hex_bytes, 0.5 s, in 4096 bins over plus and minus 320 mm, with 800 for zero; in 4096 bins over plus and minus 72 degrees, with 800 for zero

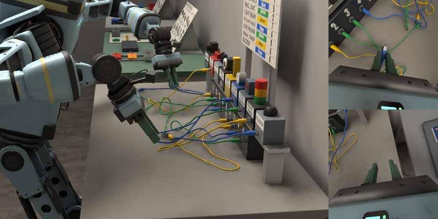R -25 457 1098, 55 83 4, 9 -1 -100, 33. L 38 533 1801, 27 83 -48, -87 0 -50, 13. Base. Camera 649, 0 33 94, 100 0 0

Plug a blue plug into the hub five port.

800800800800800800B3B96584E90398E7FE591FFF800800800
